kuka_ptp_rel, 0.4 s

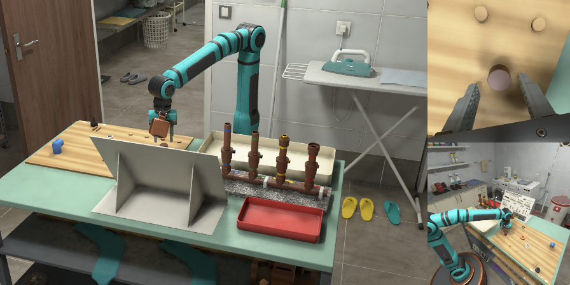R joints -5 -5 110 0 75 -48, 594 46 916, 0 0 -100, -80 60 0, 52. Base. Camera 1664 1472 1811, -61 -65 -46, -73 68 2

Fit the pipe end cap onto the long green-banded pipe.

PTP_REL {A1 0.01, A2 0.43, A3 1.94, A4 0.00, A5 -2.38, A6 0.00}
